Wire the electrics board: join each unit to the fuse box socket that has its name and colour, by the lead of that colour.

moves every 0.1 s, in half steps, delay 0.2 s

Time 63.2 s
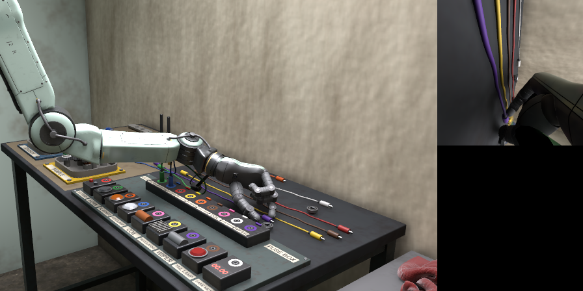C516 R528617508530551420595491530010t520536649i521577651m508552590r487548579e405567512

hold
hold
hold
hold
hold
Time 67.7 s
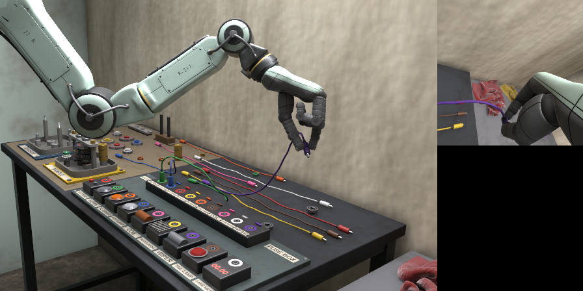C516 R545562482511596474598485486000t517542648i522568651m508553578r487551570e433554499

R424474486530520497500t502507498i501493497
R425508485530520499500t502508498i501492498m500500499r500501499
R431536486530522499500t502509497i501492497m500500498r500501498
R445562486530522497500t501510497i501490497m500501497
R460578486529522496500t501509498i501491497r500501498
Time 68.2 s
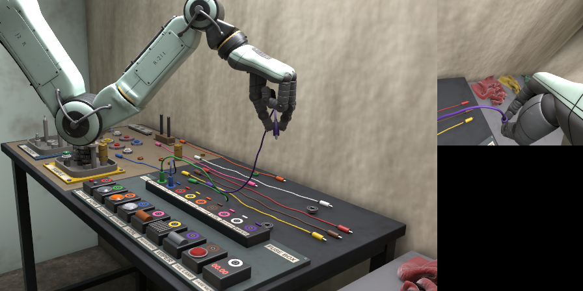C516 R527555479512599500592488463000t518542648i522568651m508553579r487550570e428557494

R473584487529522496500t501507498i501493498
R479586487530522497500t502505499i501495499m500499500
R484588487530520497500m500499502r500499502
R486590488530520495500t501505499m500499503
R489588490528522494500i501494498r500499502
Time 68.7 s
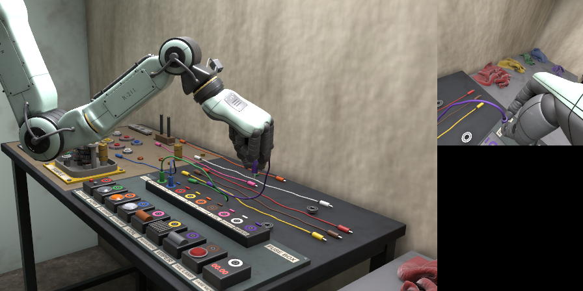C516 R518576476518595525582500442000t518543648i522568651m508554577r487552568e410566493

R492586494527522496500t501507498i501493497m500500501
R498578499521516497500i501492497m500500499
R502564501513510497500t501509497i501491497m500501498r500501498
R502534501505506498500t501510497m500501497
R500510500501502498500t501511497i502489497r500501498
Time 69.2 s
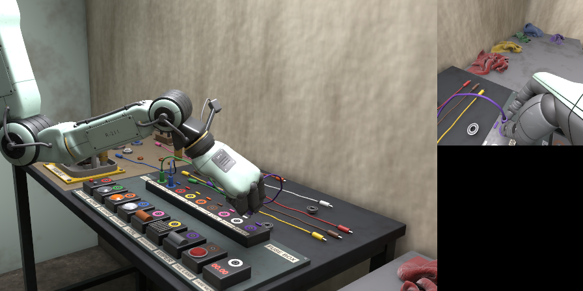C516 R517599476527586544571513431000t518542649i522568650m508553579r487550570e398569494

Rt501509497i502491497m500500498
Rt501505499i501494498
Rt501504499i501495498m500499502r500499501
Rm500499503r500499502
Rm500499503r500499503
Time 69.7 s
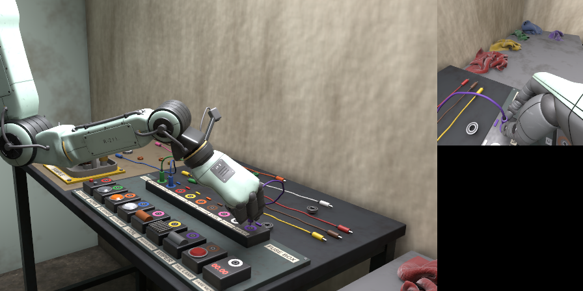C516 R517602476529585544570513430000t518543648i522568650m508554576r487552568e396569494

Ri500495499m500500502
R500500500501500498500t501506498i500494498
R496504498502500492500t501507498i501493498r500500499
R495510497502500487500i501492498m500500499
R496512498503500490500m500500498r500501498
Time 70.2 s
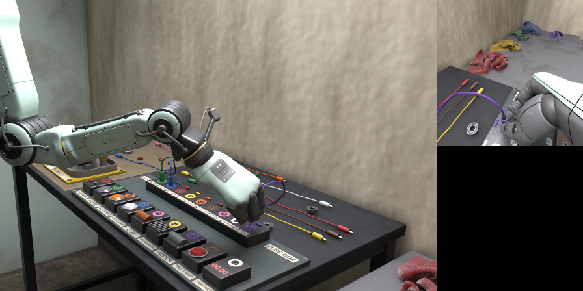C516 R517602476530584545570512430000t518542648i522568650m508553580r487550571e396569494

R498512499t501507498
hold
R498506499t501508498m500501499r500500499
R496506503t501510497i502490496m500501498
R496506504t501511497i502489496r500500499
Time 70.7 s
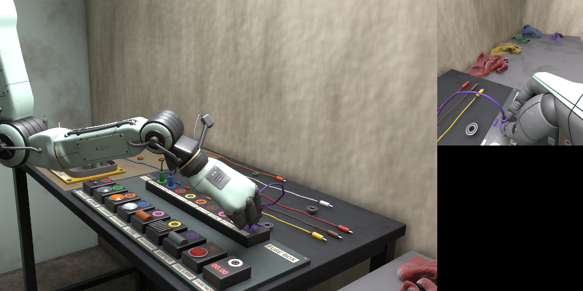C516 R517604475535582546571509430000t518543648i522568651m508553578r487551569e393570495

R500508504t501513496i502488496
R503508504t501514495i502486495
R503508499t501516495i502485495
R499506497
R496508498
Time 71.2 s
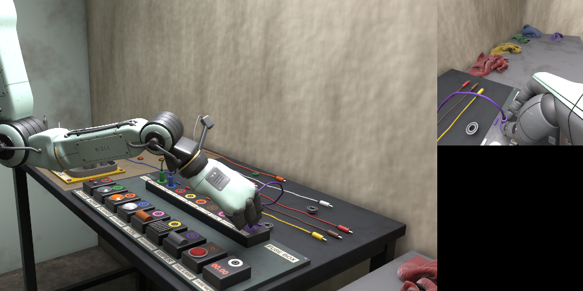C516 R517605476535582546571509430000t518543648i522567650m508554576r487551568e392570495

R495510502
R496512503
R500512504
R500512504
hold
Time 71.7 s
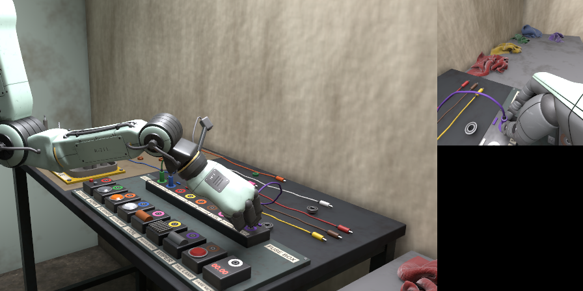C516 R517605475535582546571509430000t518544648i522567651m508554576r487551568e392570495

hold
hold
hold
R501506503493500505500t500507498i501492497
R503500504484500510500t500499500i500499500
R504498506475500514500i500501500
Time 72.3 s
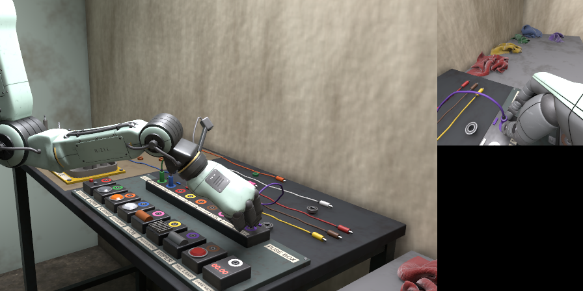C516 R517605475535582546571509430000t518544648i522567651m508554576r487551568e392570495

R503494508467498517500i500501500
R504488509464498518500t500499500i500501500
R504484509468500515500i500501500
R503486504481500511500t500495500i499505500m500500501r500500501
R500494500494500504500t501494500i499508499m500501504r500498505
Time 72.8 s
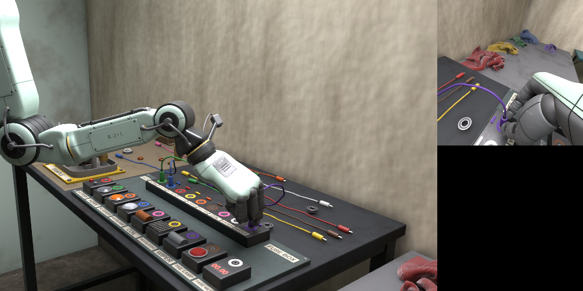C516 R517604476524594524571500429000t518542648i522569651m508554576r487551568e396570496

R500500500i499506499m500498508r500497508
Rt502498501i500503500m500496507r500498508
R499498502t501502500i500498500m499498509r500499507
R503486508t501505500i501496500
R507474513t500506500i500495500
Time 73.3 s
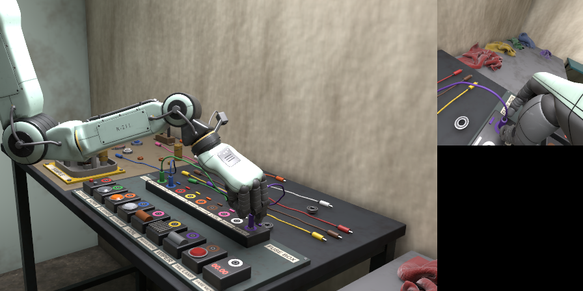C516 R517603476520597516571497429009t519536648i521576650m508552583r487548576e399569497

R506480510i500496500
Rt500504500i500495500
Rt500504500i501495500
R500502500t500504500i501495500
R497508496t500504500i501495500
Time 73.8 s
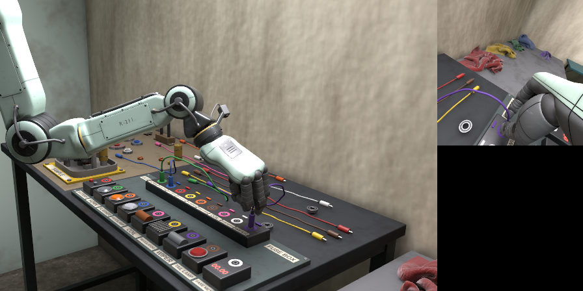C516 R518599478520597516571497429000t519543649i521570650m508552589r487548580e400569497

R496512496t500505500i500498500
R496520496t500504499i500495499
R496526496t501511496i502488496m500500497r500501497
R495530497i502487496m501500496r500500496
R498530499t500508498i501491497
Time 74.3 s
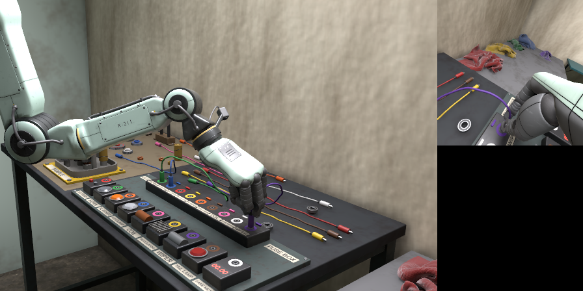C516 R518601477520597516571497429000t520546649i522567651m507552589r487548580e399569497

Rm500500497r500500497
R496530500500500504500m500501497r500501498
R496530498
hold
R496528498
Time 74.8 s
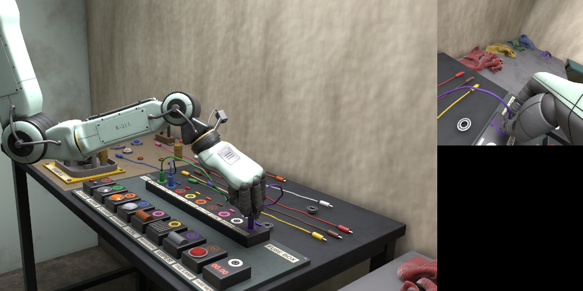C516 R518602477521596516571496429000t520545649i522566651m508552584r487549575e399569497

R498520499t500505498i501496498m500499502r500500501
R500510500t499497499i499505499m500499505r500499504
R500504500t499491500i499510500m500500506r500499505
R496494498t499491500i498510500
R486472488t499491500i499508500r500500502
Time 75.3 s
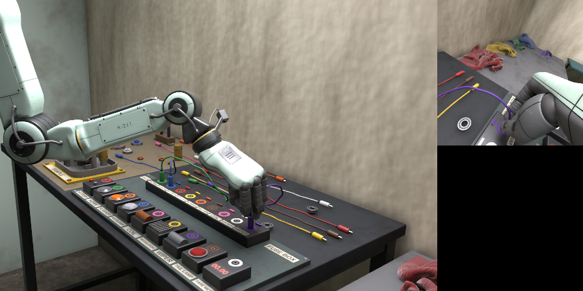C516 R518602477520597516571497429000t520544648i522568650m508552586r487549577e399569497

R474450480498496499500t500497500i500503500
R472432479490486502500
R478420482485474504500t500501500
R496414491480468504500i500499500
R511410501478468504500
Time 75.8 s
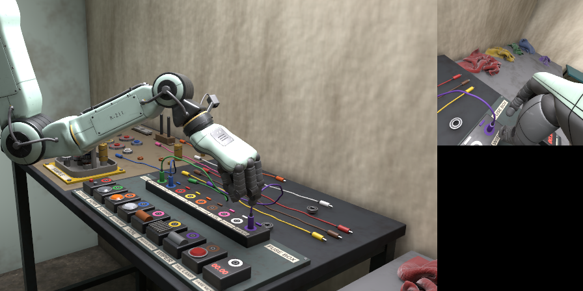C516 R513590473518598512576494435011t519535649i521577650m508553589r487548580e398569497

R522410509478468504500
R531414514480468504500
R541422516479470503500
R554430518479470503500
R569450523479470501500
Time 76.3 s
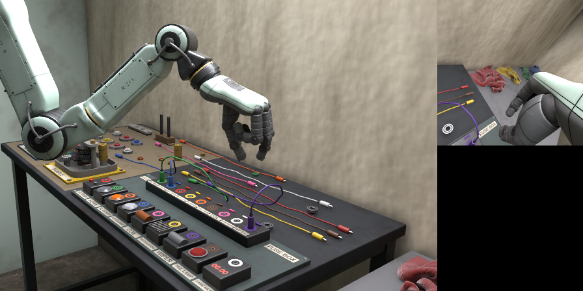C516 R517566474514599497592486463010t519536649i521576650m508553589r487548580e410565494

R580470527478470500500
R582494528476470499500
R581516530476470499500
R572544525476472499500
R561566522477472497500
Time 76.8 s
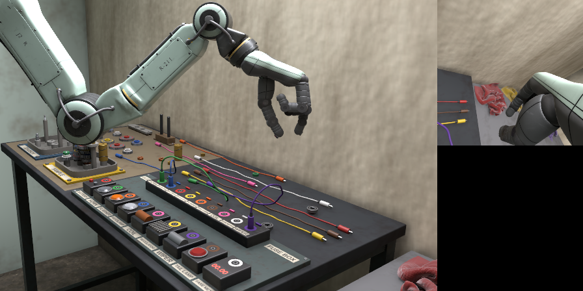C516 R538557480515597479598483494010t519536649i521576650m508553589r487548580e429557495

R541584516477472497500
R527594513475472496500
R517598511476472495500
R513600509476472495500
R512602508473472495500
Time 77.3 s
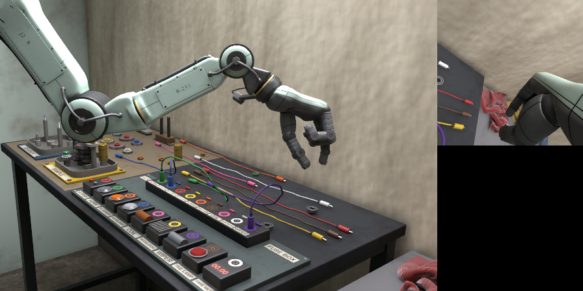C516 R551577484523589462596485525010t519536649i521576650m508553589r487548580e430556498

R512600508473474495500
R508592506479480496500
R503580504486486497500
R497548501493492496500
R497518501499496497500
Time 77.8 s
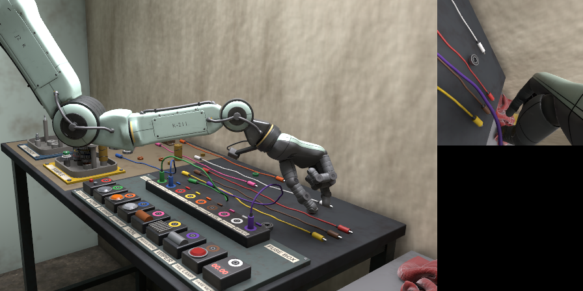C516 R556601485536579449587492548010t519536649i521576650m508553589r487548580e425559499

R497502501
hold
R498502499
R499512502491502496500
R498522504482504491500
